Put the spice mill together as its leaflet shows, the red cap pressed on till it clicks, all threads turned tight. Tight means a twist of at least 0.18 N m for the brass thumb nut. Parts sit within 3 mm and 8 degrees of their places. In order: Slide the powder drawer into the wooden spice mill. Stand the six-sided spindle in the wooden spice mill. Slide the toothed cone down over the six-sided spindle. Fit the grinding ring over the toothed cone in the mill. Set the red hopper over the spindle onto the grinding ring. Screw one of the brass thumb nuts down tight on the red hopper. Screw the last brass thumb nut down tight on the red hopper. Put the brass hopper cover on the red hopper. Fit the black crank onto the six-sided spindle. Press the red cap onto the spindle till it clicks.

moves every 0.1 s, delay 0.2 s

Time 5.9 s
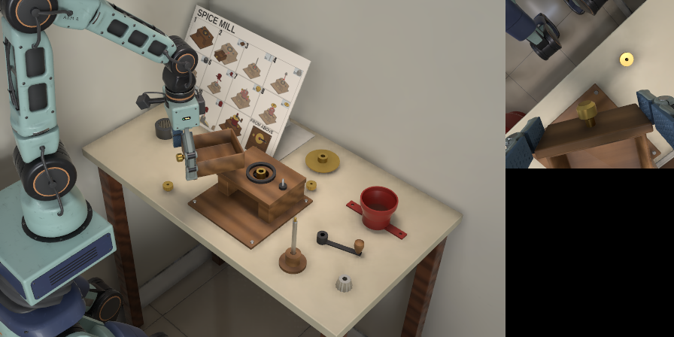C541 R460767564499600501459499591111e399645527

R509514457499483500500
R507529466499488500500
R505542481498493499500
R502548494
R501548500
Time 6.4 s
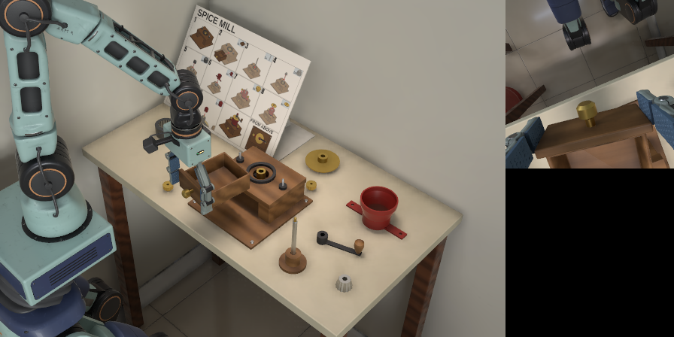C541 R464778544499600500436499577111e405646527

R500545501
R500533500e534510506
R500520500e522508502
R500509500
hold
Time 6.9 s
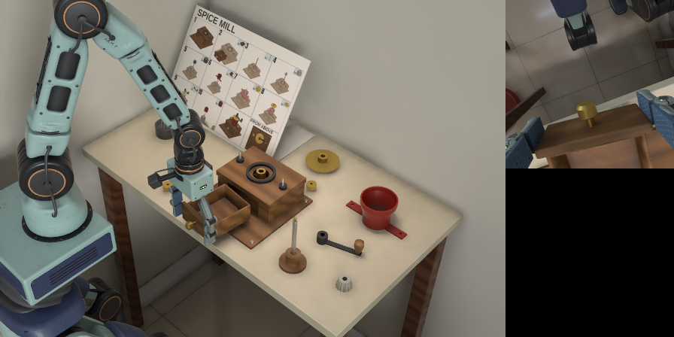C541 R465798544500600500435500576111e425651533

hold
hold
R504502504
R508503508501501499500
R509502509
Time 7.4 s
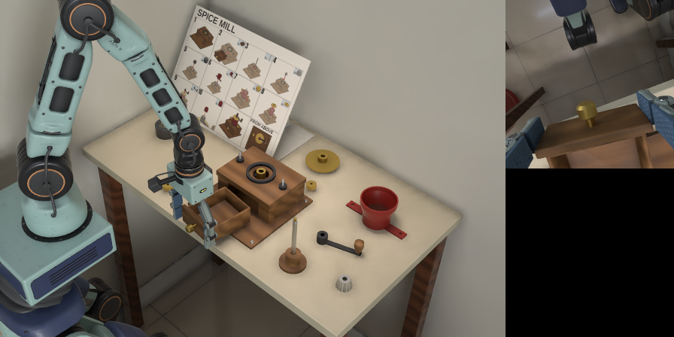C541 R465800545500600500435500576111e426651533

R506500508
R501500508
R498500506501499499500
R502499502501496499500
R508499498501493500500
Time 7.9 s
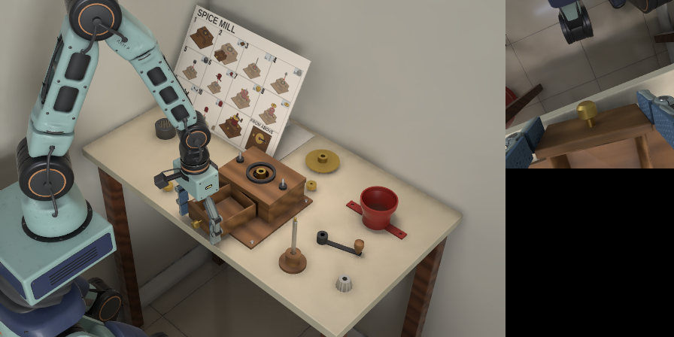C541 R467800549501600501436500577111e428652535

R510500497500491500500
R509500497500492500500
hold
hold
hold
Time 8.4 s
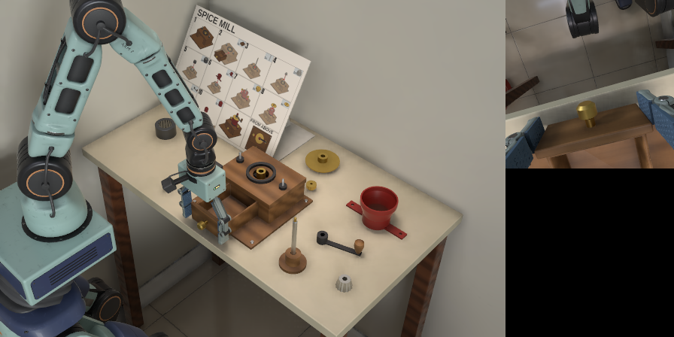C541 R471800548500600502427499569111e431653533

hold
R507500505500499500500
R513501510
R517502515
R519501519
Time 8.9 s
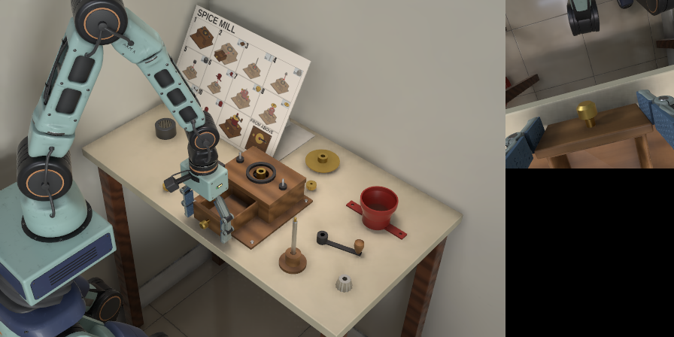C541 R474800550500600501427499568111e432654535

R521500521500500499500
R522501522
R520501521
R518501519
R513501513
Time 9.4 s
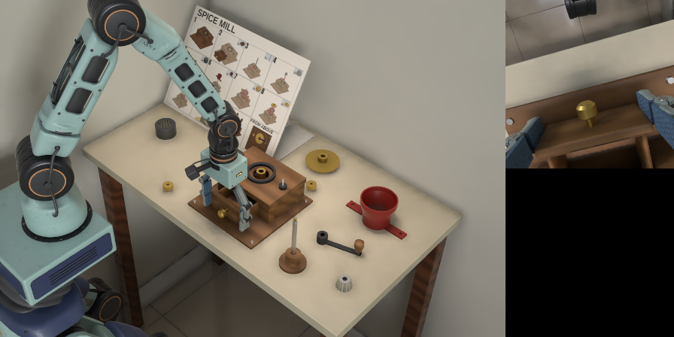C541 R485801561500600501427500568111e438658540

R509501509
R506501506
R505501505
R503501503
hold
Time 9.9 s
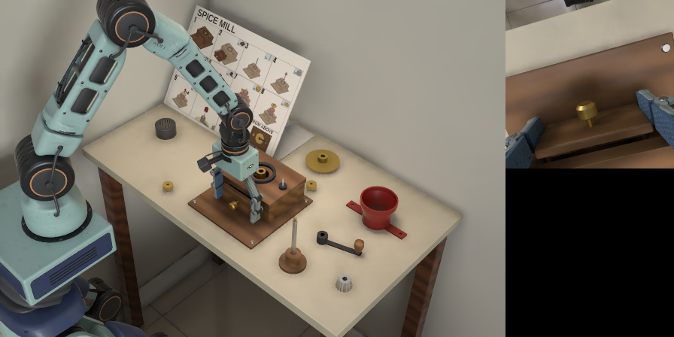C541 R489801566501600501427500568111e441660543

hold
R500502500500500500513
hold
hold
hold
hold
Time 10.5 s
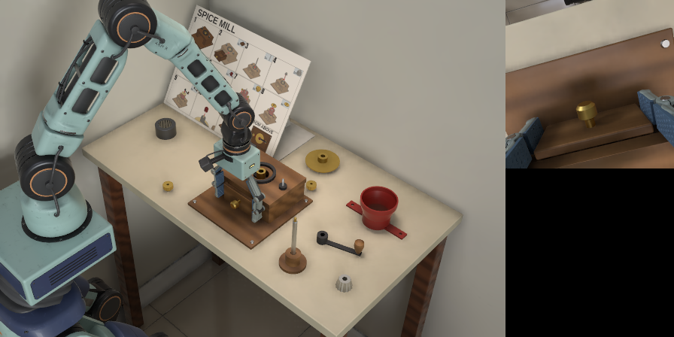C541 R490801567500600501427499568123e441661543

hold
R497495496
R494489494
R494479494
R496473496
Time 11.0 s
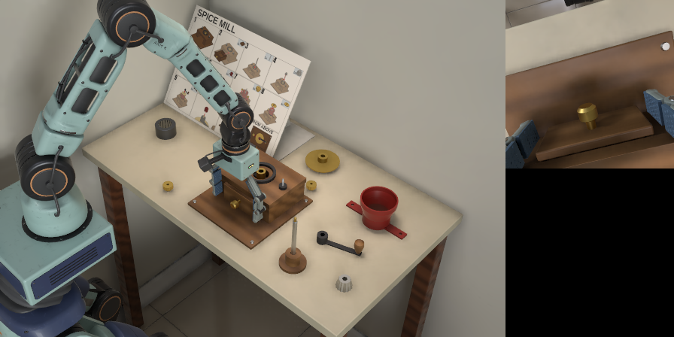C541 R488799565501600501427500568124e439659542

R498469497
R499471499
R500478500
R500486501
R500493500
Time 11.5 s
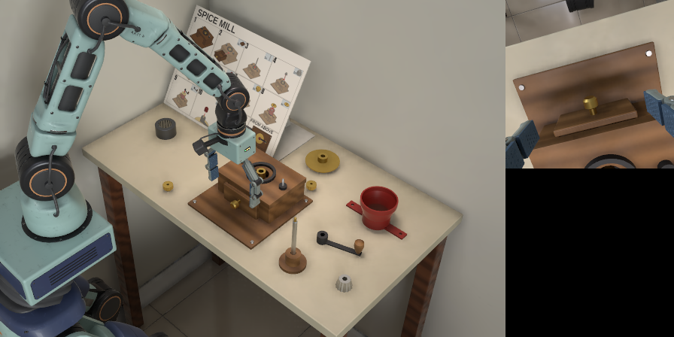C541 R487785564501600501427500568124e429653537

hold
R500500500
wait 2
B501497500
B502490500
B504483500
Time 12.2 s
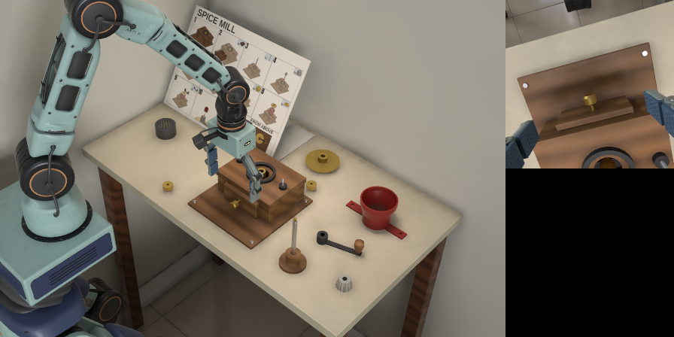C541 R487783564501600501427500568124e428652537

B506477500
B507473500
B507469500
B508467500
B508466500
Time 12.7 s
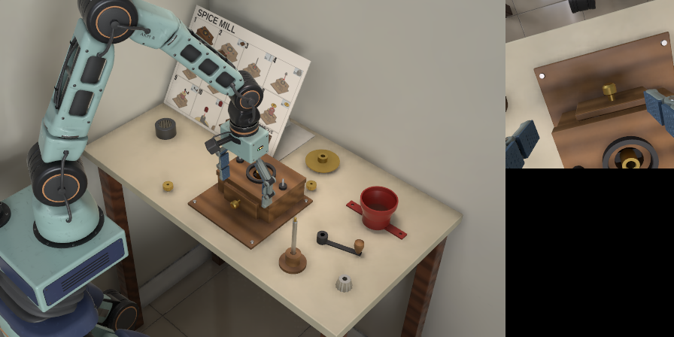C541 R497783558501600501427500568124e440652530

B508466500
B508468500
B507471500
B506476500
B504482500
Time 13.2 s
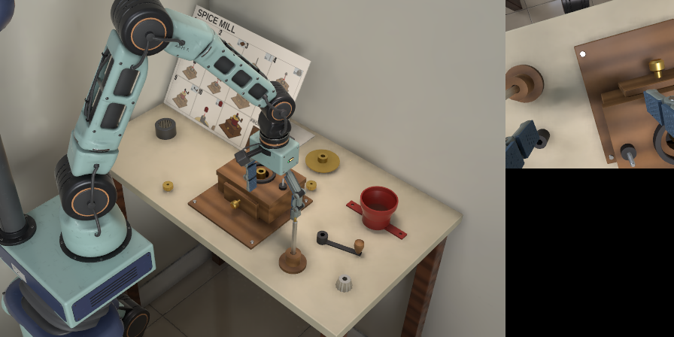C541 R513783549501600501427500568124e455652521

B503488500
hold
hold
hold
hold
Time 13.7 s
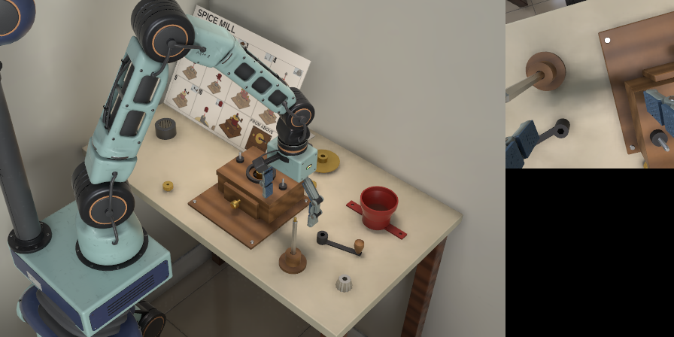C541 R520783545500600501427499568124e460652518

hold
hold
R500492500500502500500
R500482499500505500500
R500470498500508500500
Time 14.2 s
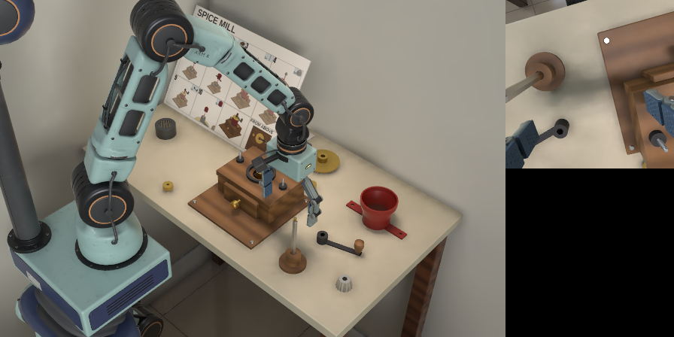C541 R520782545501600501427500569124e459652518

R500463496500510500500
R501458491500512500500
R502457485500513501460
R503462475500513501460
R504473468499513501460
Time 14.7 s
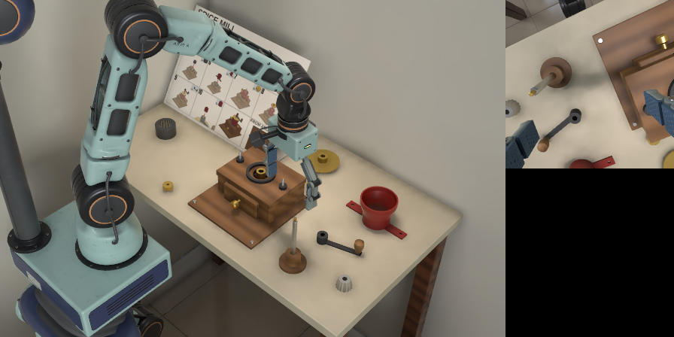C541 R520761541501600501442500582124e448648513

R504490465499512501460
R504506469499511501460
R502514481499508501460
R501514493499505500460
R500509499499503500469
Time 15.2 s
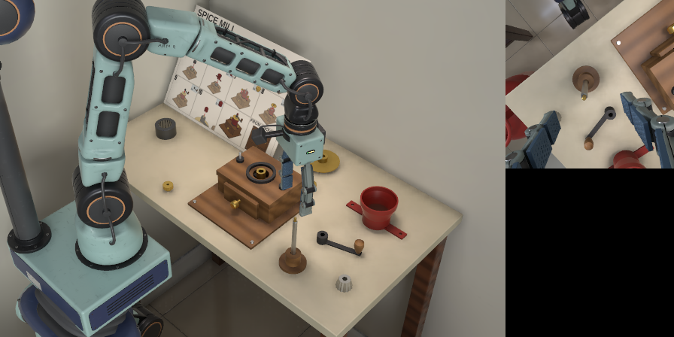C541 R522758526500600500460500592063e446647510

R500503500500501500500
R500500500
hold
R500502500
R500509500
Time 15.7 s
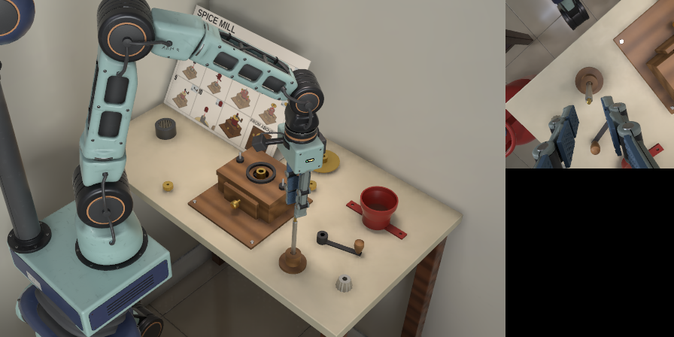C541 R522760526500600500463500593032e447647510

R500517499
R500526499
R500531499
R500531500
R500527500
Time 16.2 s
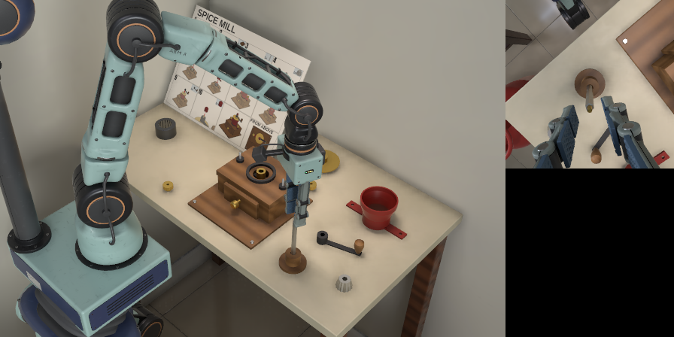C541 R522770525500600500462500593032e452649512

R500520500
R500513500
R500506500
R500502500
hold
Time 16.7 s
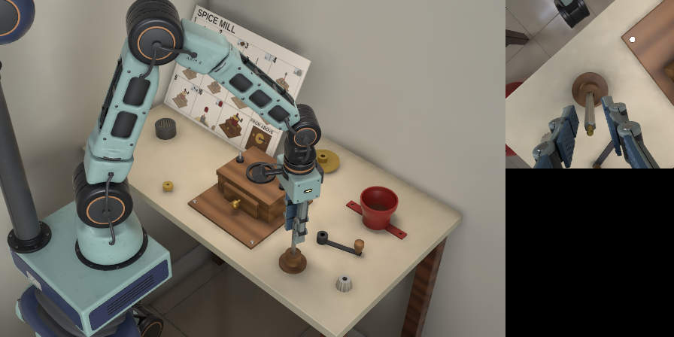C541 R522780525500600500463500593032e458651513

R500500500500500500468
hold
hold
hold
hold
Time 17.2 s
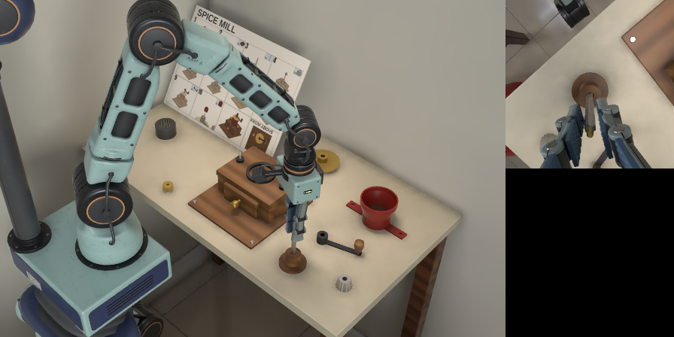C541 R522780525500600500463500593010e458651513

hold
hold
hold
R500491500
R500482500
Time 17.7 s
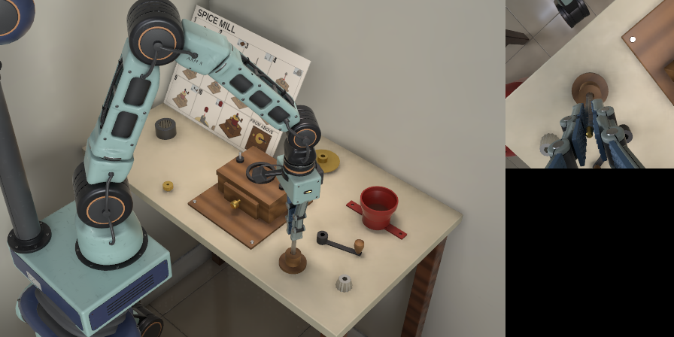C541 R522780525500600500463500593009e458651513

R499476500
R499474503500499500500
R496472513500496500500
R492472526500492500500
R488477538500491500500
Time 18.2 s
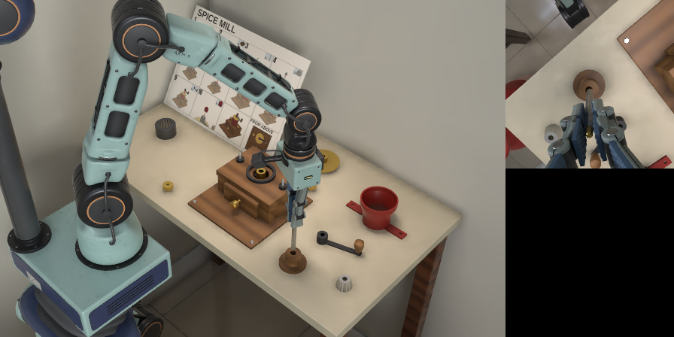C541 R521768527500600500460500592009e450648512

R486484545500491500500
R485487548500490500500
R485488548500490501500
R484487548500490501500
R485487548501490500500
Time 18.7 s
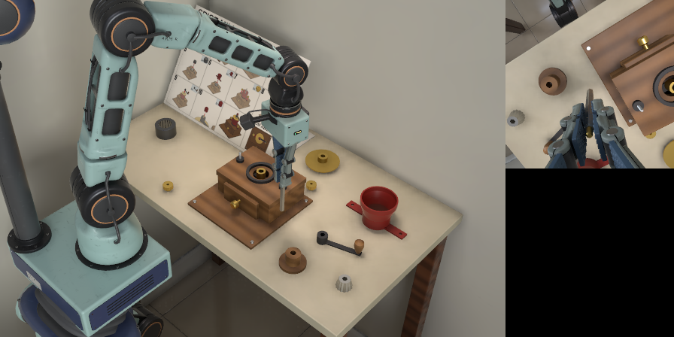C541 R514758551500600499444501583009e445647514

R485487548501490500500
R485488547501491500500
R487498542501491500500
R489508534500492500500
R494515520500495500500
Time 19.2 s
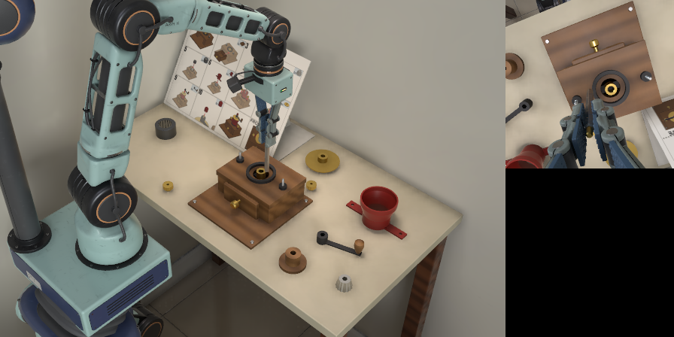C541 R505753576500600500430501572009e446648520

R498516507501497500500
R500510500
hold
hold
R500503500499500501500
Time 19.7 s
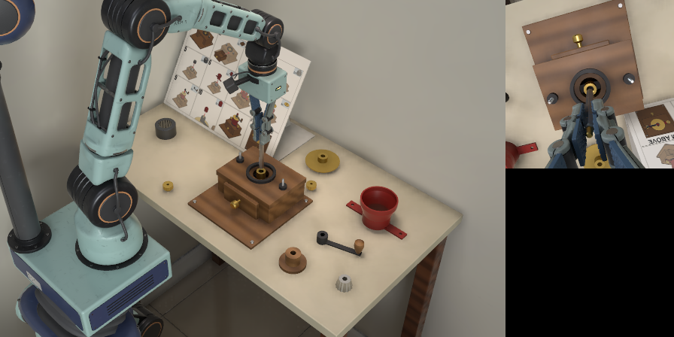C541 R503759581500600500426500568009e449650524

R500507500499499501500
R500509500
R500507500
R500508500
R500509500
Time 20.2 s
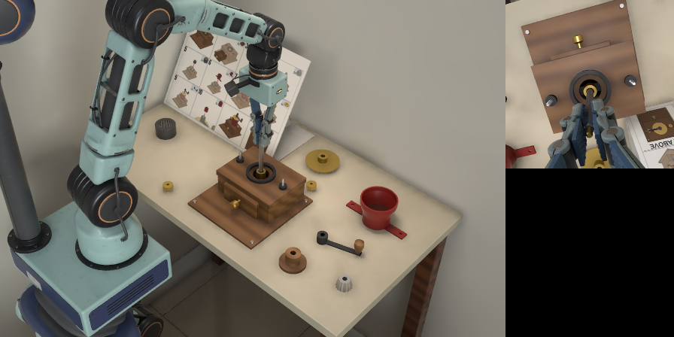C541 R503762581499600499426500567009e451650525

R500509500
R500508500
hold
R500501500
hold
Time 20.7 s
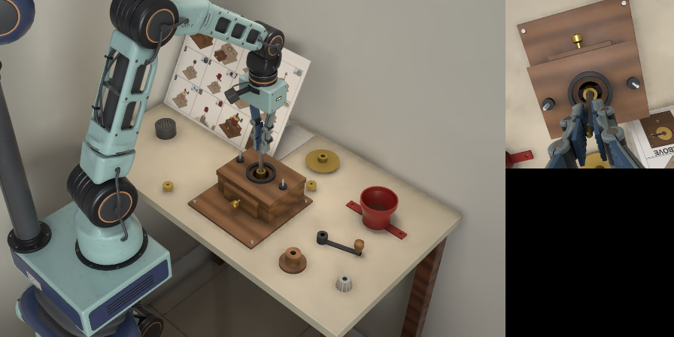C541 R503766581499600499426500567009e452651526

hold
R500501500500500500519
hold
hold
hold
hold
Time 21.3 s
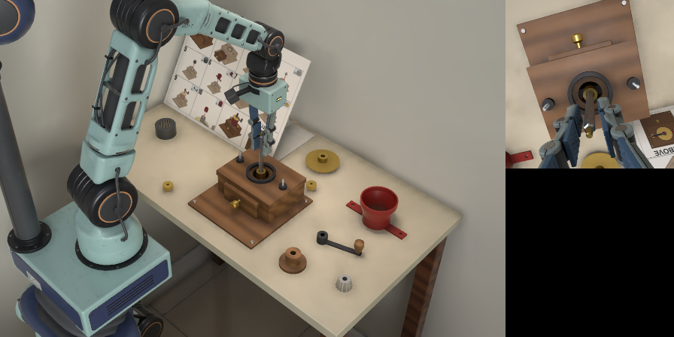C541 R503766581499600499426500567028e452651526

hold
hold
hold
hold
hold
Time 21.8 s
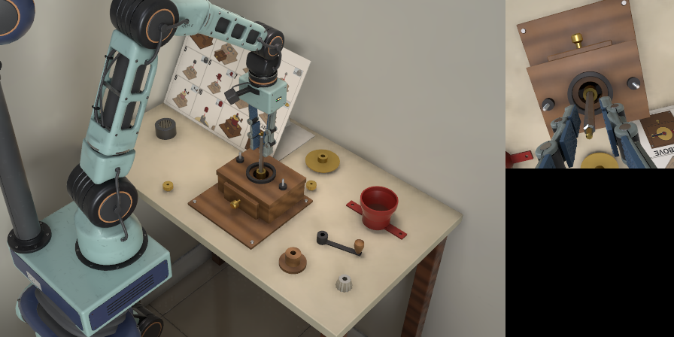C541 R503766581499600499426500567028e452651526

R500491500
R500480500
R500466500
R501458498
R507459489500499500500
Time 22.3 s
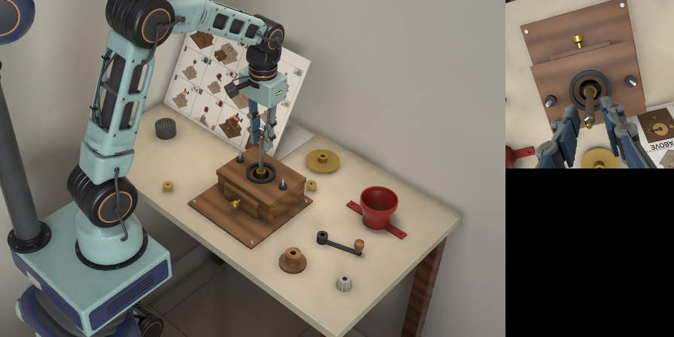C541 R503758581500600499426500567028e449650524

R514470478500498500524
R520492468500498501500
R523512463500497501500
R525523460499497500500
R525525460
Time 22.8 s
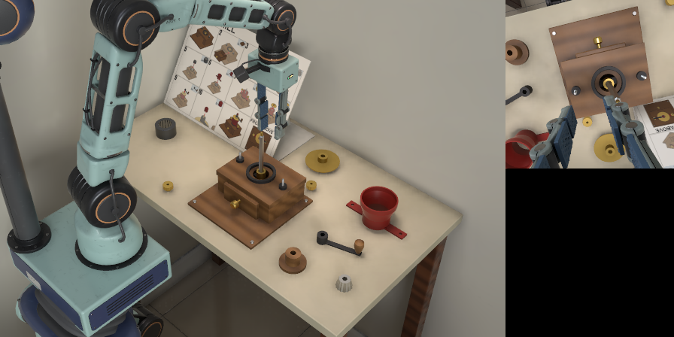C541 R512748569499600500424499565049e446648518

R525524461500498500500
R525525460500497500500
R525525460500497499500
R525524461500498499500
R525523461500498499500
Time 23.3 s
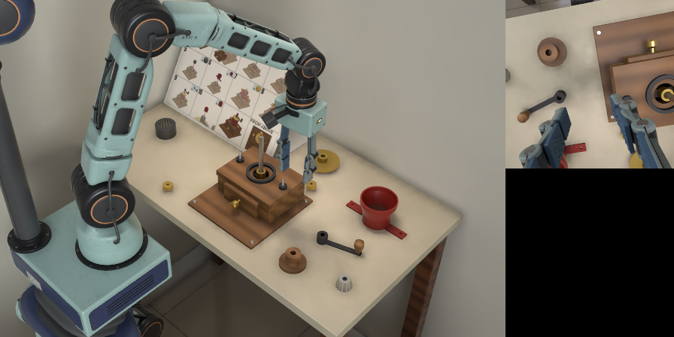C541 R526761547499600500421499561052e454650516

R525524461499498499500
R524524461499497499500
R524524462500497500500e526511489
R525524461500498500500e527513486
R525524461500498499500
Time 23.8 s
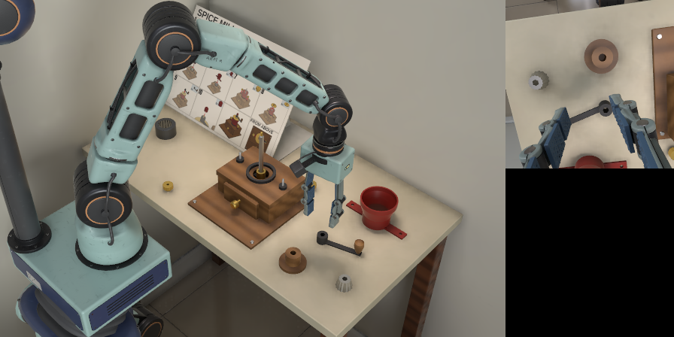C541 R539774526499600500418499557052e468655513

R521526466500498499500
R518528471499498499500
R511524483499498499500
R504518493
R501510499
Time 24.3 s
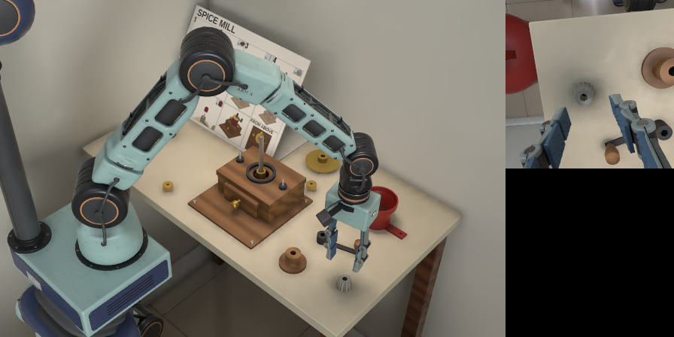C541 R550788510500600500416500554052e481663507

hold
hold
hold
hold
R500508500500509500500
